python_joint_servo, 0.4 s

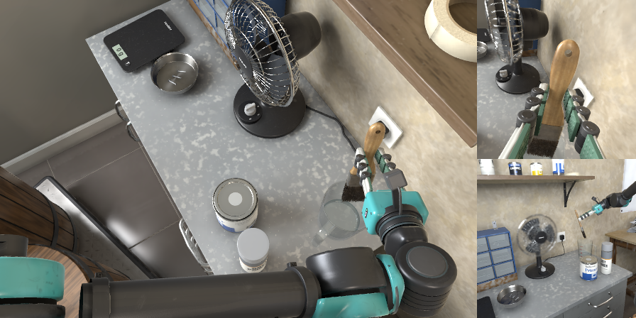R joints -48 44 116 62 84 -87, 579 698 326, -58 67 -47, 75 66 0, 23. Camera 598 336 987, -28 28 -92, 76 65 -3
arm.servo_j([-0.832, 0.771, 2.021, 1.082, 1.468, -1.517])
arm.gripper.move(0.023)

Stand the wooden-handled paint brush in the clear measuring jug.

arm.servo_j([-0.830, 0.794, 2.062, 1.081, 1.469, -1.517])
arm.gripper.move(0.000)
